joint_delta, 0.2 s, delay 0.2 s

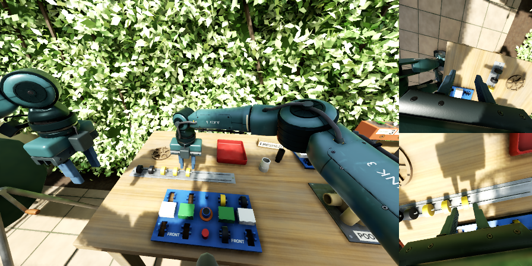R joints 100 -4 -110 63 -71 76 65, 502 70 64, 0 1 -100, -3 -100 -1, 34. L joints 120 73 -100 122 108 -102 -42, 346 310 193, -1 0 -100, 100 -3 -1, 45. Torso joints 291. Base. Camera 119 4 460, 85 4 -53, 5 -100 0

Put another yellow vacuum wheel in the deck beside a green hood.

R480517499514492465505500 B500500500
